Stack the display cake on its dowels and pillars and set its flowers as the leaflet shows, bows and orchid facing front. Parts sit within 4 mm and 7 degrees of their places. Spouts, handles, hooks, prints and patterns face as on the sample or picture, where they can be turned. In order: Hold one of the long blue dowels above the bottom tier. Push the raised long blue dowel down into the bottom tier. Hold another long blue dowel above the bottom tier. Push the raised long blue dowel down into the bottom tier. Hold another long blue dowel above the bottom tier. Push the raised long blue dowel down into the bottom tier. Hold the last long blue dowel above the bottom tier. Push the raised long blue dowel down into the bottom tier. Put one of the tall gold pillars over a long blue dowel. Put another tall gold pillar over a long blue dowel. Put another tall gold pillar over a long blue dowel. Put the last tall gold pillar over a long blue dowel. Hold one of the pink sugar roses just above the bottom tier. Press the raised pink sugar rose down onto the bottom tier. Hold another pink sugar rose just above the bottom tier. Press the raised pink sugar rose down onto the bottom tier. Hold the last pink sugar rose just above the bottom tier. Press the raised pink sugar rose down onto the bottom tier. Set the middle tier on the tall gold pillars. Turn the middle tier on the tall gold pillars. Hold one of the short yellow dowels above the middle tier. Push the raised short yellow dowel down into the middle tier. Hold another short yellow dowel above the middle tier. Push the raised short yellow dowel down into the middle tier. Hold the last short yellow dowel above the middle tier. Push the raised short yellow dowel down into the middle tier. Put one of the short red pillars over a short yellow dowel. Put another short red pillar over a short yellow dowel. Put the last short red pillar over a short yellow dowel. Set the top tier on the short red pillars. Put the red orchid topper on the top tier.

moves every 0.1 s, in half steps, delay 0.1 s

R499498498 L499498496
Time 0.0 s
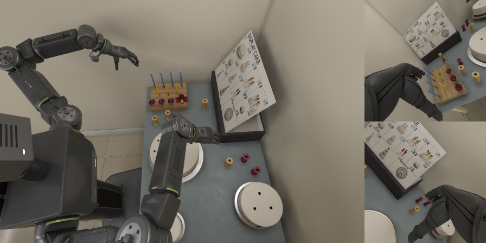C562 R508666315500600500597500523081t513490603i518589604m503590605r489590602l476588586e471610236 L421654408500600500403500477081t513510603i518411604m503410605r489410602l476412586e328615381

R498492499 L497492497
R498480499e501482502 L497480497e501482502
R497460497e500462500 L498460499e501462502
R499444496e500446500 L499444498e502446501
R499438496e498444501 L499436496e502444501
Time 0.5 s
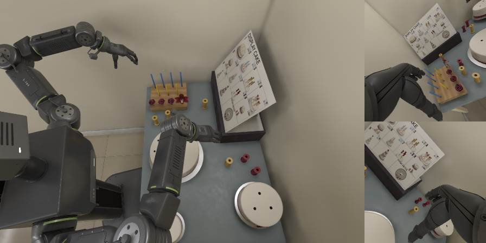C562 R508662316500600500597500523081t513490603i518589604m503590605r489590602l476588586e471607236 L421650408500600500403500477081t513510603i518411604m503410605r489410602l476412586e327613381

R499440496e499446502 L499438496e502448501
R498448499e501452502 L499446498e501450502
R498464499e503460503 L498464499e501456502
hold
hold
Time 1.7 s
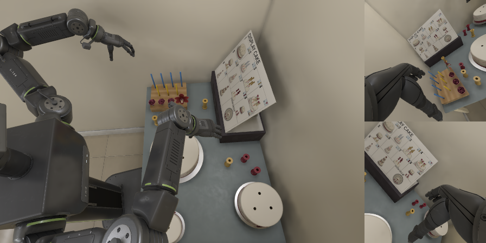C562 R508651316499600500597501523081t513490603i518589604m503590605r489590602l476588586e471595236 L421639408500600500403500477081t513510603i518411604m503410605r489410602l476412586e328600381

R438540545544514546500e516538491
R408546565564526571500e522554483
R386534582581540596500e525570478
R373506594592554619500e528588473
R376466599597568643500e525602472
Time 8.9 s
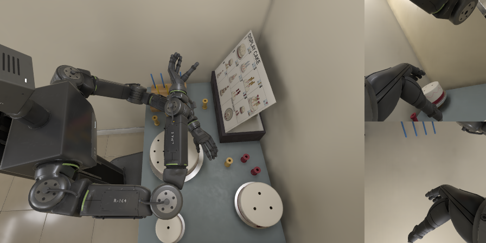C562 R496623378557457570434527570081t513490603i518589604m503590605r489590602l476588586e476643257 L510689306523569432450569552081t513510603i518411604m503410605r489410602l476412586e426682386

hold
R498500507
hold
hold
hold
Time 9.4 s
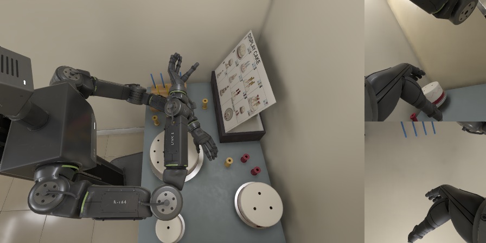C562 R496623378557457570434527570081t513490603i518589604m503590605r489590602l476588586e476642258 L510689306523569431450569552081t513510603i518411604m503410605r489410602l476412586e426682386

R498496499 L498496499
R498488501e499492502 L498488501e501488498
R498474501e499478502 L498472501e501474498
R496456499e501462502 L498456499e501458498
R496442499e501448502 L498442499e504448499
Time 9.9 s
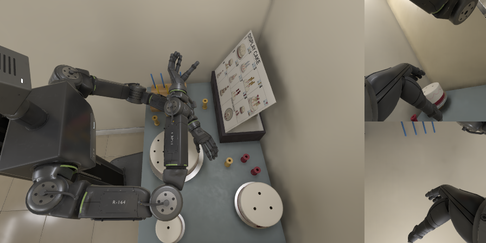C562 R496621378557457570434527570081t513490603i518589604m503590605r489590602l476588586e476641258 L510686306523569432450569552081t513510603i518411604m503410605r489410602l476412586e426680386

R496434499e502440501 L498436499e504444501
R498438499e501444502 L498438501e504444501
R498446499e501448502 L498444501e502448499
R498448499e501452502 L498446499e501450498
R498452499e499456502 L498450499e501452496
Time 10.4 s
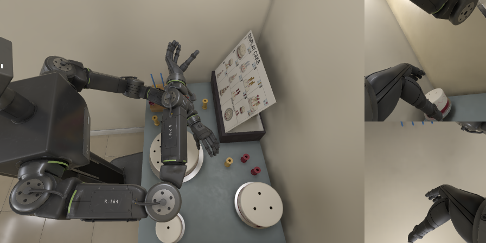C562 R496608378557457570434527570081t513490603i518589604m503590605r489590602l476588586e476628258 L510674306524569432450569552081t513510603i518411604m503410605r489410602l476412586e426669386

R498448499e499454502 L496448499e501450498
R498448499e499454502 L496448499e501448498
R498446501e499450502 L496446499e501446498
R498446501e499450502 L498446501e501446498
R496450499e499456502 L498452501e501448496
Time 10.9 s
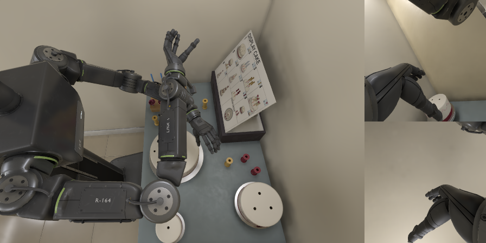C562 R496597378557457570434527570081t513490603i518589604m503590605r489590602l476588586e476617257 L510663306524569432450569552081t513510603i518411604m503410605r489410602l476412586e426658386

R496462499e497468503 L498462501e498454492
hold
hold
L498498499
hold
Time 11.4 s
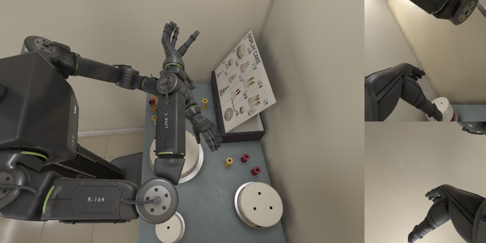C562 R496591378557457570434527570081t513490603i518589604m503590605r489590602l476588586e476611258 L510657306523569432450569552081t513510603i518411604m503410605r489410602l476412586e426650386

hold
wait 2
Li499500500m500506500r500501500
Li498500500m500528495r500517501l501507503
Li496500500m501547477r501544490l503531505
Li496500500m502542464r502552464l506551488
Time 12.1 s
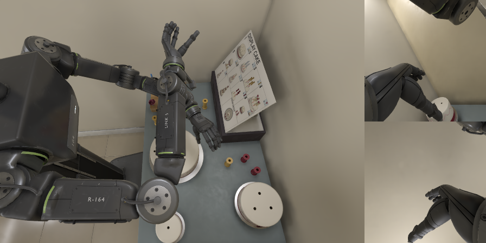C562 R496591378557457570434527570081t513490603i518589604m503590605r489590602l476588586e476611258 L510657306524569432450569552081t513510603i517411604m503421605r489415603l477414587e426650386

Lm503522467r502535457l505545464
Lr501512467l504521461
Lm500503493l500502477
Lm500501496r500500496l500499495
Lr500500498l500500498
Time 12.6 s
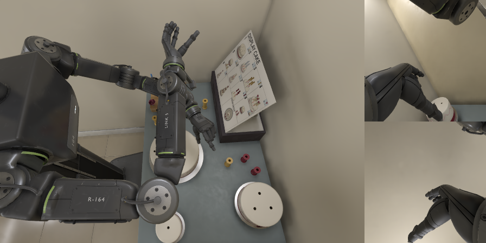C562 R496591378557457570434527570081t513490603i518589604m503590605r489590602l476588586e476611258 L510657306523569432450569552060t513511603i513412604m505463566r491467558l482467552e426650386

Rt515507502i501506498m500503500
Rt540533497i502517491m500513497r499506498l499501499
Rt549558483i503524485m500527490r498518492l497503498 Lr500499499
Rt531574466i504525480m500527488r497522488l494509493
Rt498566463m500523486r497522484l491516486
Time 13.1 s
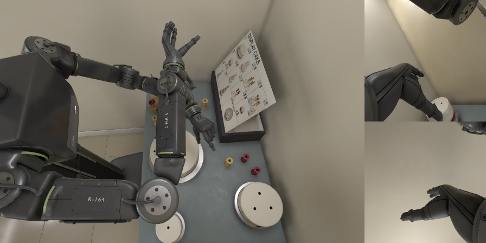C562 R496591378557457570434527570073t552518601i520604597m503604602r489598600l476588586e476611258 L510657306523569432450569552060t513511603i513412604m505464563r491467556l482467550e426650386

Rt483541476m500513490l493512489
Rt485519489m500507493r499508492
Rt492507496r499504496l499502498
Rt494503499m501500499l499502498 L497498503t500497501i500503501
Rt496502500m501500500 L486498518497494503500t500492501i500508499
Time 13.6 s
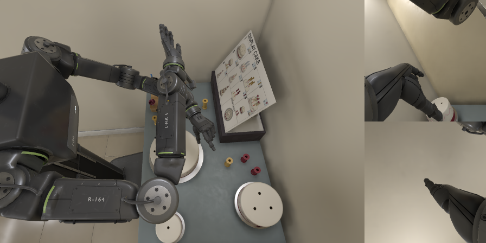C562 R496591378557457570434527570025t551585564i522618585m503628588r485621583l467602574e476611258 L510657306523569432450569552060t513511603i513412604m505464563r491466555l482467550e426650386

R498494499t498501499m500499500l500500499 L474498541493488506500t500490498i500512493
R496478501502502506500l500500499 L454500573490480509500t500489492i500512488
R496464501505504511500m500499500 L439500600486474510500t500489487i500510488
R496478495506504515500m500504495 L429502616483470513500t500490489i500510493
R498506486509504516500m500505494 L426502621481466514500t500488493i501510497
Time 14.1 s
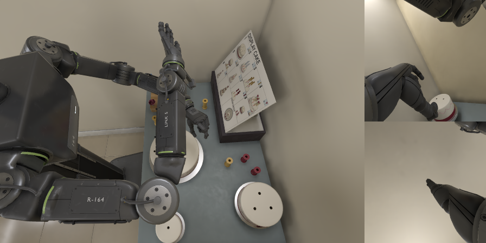C562 R496589378559458569434525571021t546587563i522618585m504623592r485622582l467603572e477608258 L504657317527567431442569543036t513495597i513430594m505464563r491466555l482467550e416652396

R502552470511506524500 L427502618480464516500t501489497i501505499
R507584459513510532500m500504495 L431504615480462516500t501494499i501505500
R507604450517512539500 L434504612480462518500i500504500
R507606450518512541500 L435506608480462518500
R505604451518512541500 L436508603478460517500t500499500
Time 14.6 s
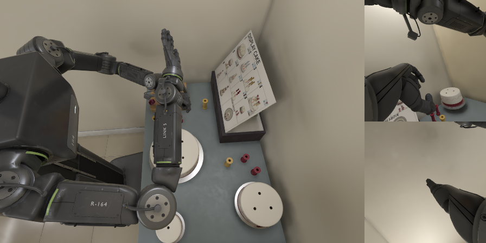C562 R497600372570466563435506575023t547587562i522618585m504626589r485622582l467603571e472623254 L489658343539560431426565515018t514483590i514441591m505464563r491466555l482467550e391652413

R505598451517512539500 L439510598478460517500t500497500
R503592451518512541500m500499500 L442514595480460516500t499499500i500502500m500500499
R500586450520512540500m500503497 L446516594480460518500t500496498i501506498m500500498r500500499l501500498
R498580451520512540500 L448520594480458518500t500499500i500501500m500500499r500500501l501500500
R496576449518514541500i500502497 L448522594480458518500i500498501m500500501r500500501
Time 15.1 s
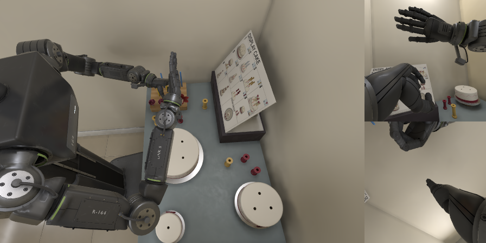C562 R499621362583482553444477579022t547587562i522618585m504625590r485622582l467603571e455648250 L477660364551555434419556483014t514480590i514444591m505464562r491466555l482467550e365654411

R494572450518514541500m500500499 L445524592480458518500t500500501m500500501
R492568448518512541500m500500499 L445526592480458518500
R489566447518512541500m500500499 L446530594478458519500
R489564445518512541500m500503496 L446534596478458519500
R489562445518512541500m500503496 L445538599480458518500
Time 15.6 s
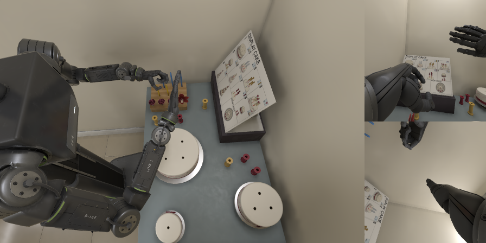C562 R498636352589500545460454579023t547587562i522618585m504626590r485622582l467603571e436662247 L467664382562553442421542454013t514479591i514443592m505464562r492466556l482467550e346656398

R488560443518512541500 L443540601480458518500
R486558442518512541500 L440546604480458518500
R485558440518514541500 L439550609480458518500
R483558438518514541500 L437556609480460518500
R482560436518512541500 L438558611480462516500
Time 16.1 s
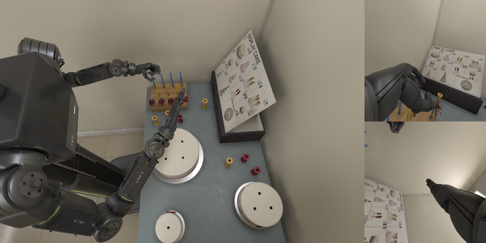C562 R496652338589525539486434574023t547587562i522618585m504626589r485622582l467603571e419668243 L454673406571554455437521426013t514479591i514442592m505464562r492466556l482467550e337655388

R481560433518512541500 L439566609482464516500
R480562431515512539500 L443570601483466515500
R479562427515512539500 L454570580485470515500
R478566423518512541500 L466564555489476512500
R477570419518512541500 L481544528
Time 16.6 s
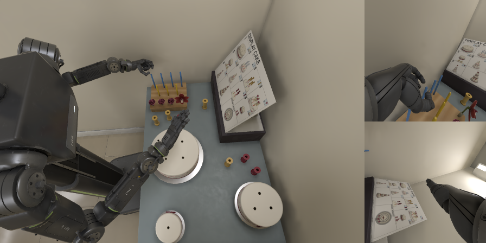C562 R492666324581547536514425565023t547587562i522618585m504626589r485622582l467603571e404668237 L442686429575557466456504410013t514479591i514442592m505464562r492466556l482467550e334655386

R476574415518512541500m500499500
R475578411518512541500m500503496
R477580411515512539500 L498502501
R481570426513510532500 L498500501500498500500
R487560447509508524500m500503496
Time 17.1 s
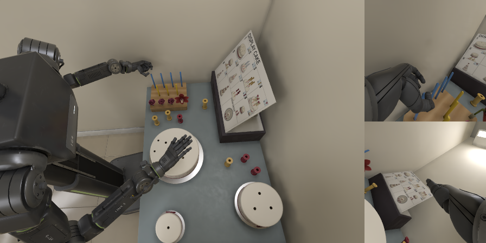C562 R487682306567565537542426552023t547587562i522618584m504626590r485622582l467603571e392664228 L440692432575558469462500408013t514479591i514442592m505464562r492466556l482467550e336656385

R492552473507506519500
R497550488507506517500m500499500
R499536496m500503497
R499518498502502506500
hold
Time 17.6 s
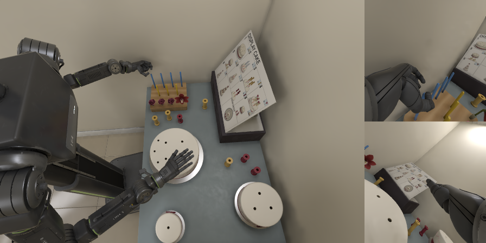C562 R485694299558572538556431546022t547587562i522618584m504625590r485622582l467603571e389663227 L440692433576558469462500407013t514479591i514442592m505464562r492466556l482467550e336656384

Rm500500499
R500498500m500500499
Rm500500499
Rm500503496
Rm500503496
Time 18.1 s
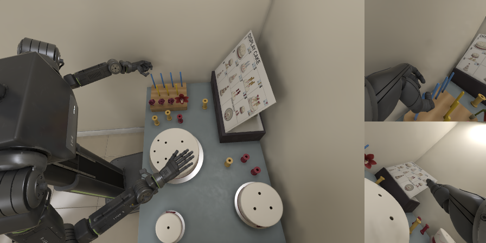C562 R485695299558572538556431546023t547587562i522619584m504626589r485622582l467603571e390663227 L440692433576558469462500407013t514479591i514442592m505464562r492466556l482467550e336656384

Ri500502497
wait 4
L501500502
hold
hold
hold
Rm500499500
Rm500503496
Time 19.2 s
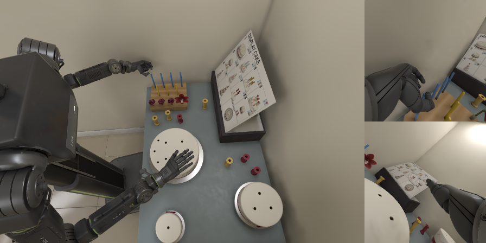C562 R485695299558572538556431546023t547587562i522619584m504626589r485622582l467603571e390663227 L440692433576558469462500407013t514479591i514442592m505464562r492466556l482467550e336656385

L499500498
L501514496
Rm500503496 L502530493
L503544495
Rm500499500 L501546496
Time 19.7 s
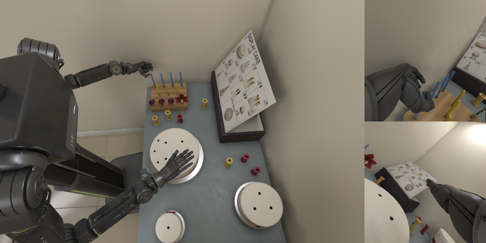C562 R485695299558572538556431546023t547587562i522619584m504626589r485622582l467603571e390663227 L440695432576558469462500407013t514479591i514442592m505464562r492466556l482467550e336656385

Rm500503497 L499534498
hold
hold
Rm500500499
Rm500500499
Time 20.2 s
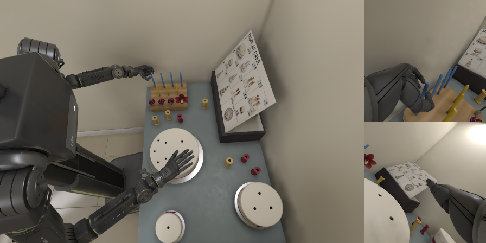C562 R485695299558572538556431546024t547587562i522619584m504628587r485622582l467603571e390663227 L440701432576558469462500407013t514479591i514442592m505464562r492466556l482467550e337656387

Rm500500499 Lt501497500i500503500
Rm500499500 Lt501495500i501505500
Rm500503496 Li500505500
Li500505500
Ri500501499 Li500505500
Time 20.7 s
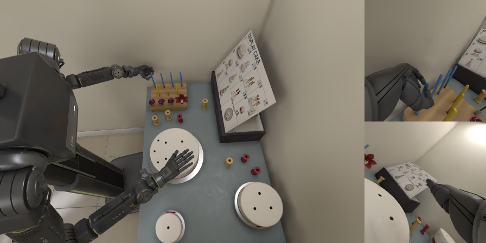C562 R485695299558572538556431546022t547587562i522619583m504624591r485622582l467603571e390663227 L440701432576558469462500407007t515475591i515447592m505464562r492466556l482467550e337656387

Lt500499500i501505500
Lt500498500i501505500
Ri500501499 Lt500497500i501505500
Ri500501499 Lt500496500i501505499
Lt500499499i500502498r500500499
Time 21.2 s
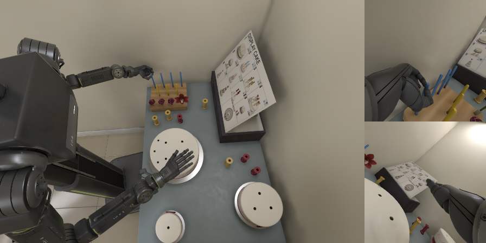C562 R485695299558572538556431546024t547587562i522620582m504626589r485622582l467603571e390663227 L440701432576558469462500407001t515472591i516454593m505464562r492466556l482467550e337656387

Ri500501499 Lt500496497i500504497m500500498r500500498l500500498
Rm500499500 Lt501494496i501506496m500500497r500500497
Rm500503496 Ll501500498
Lt501493498i502507497m500500497r500500498l501500498
Li501507497r500500498l501500498
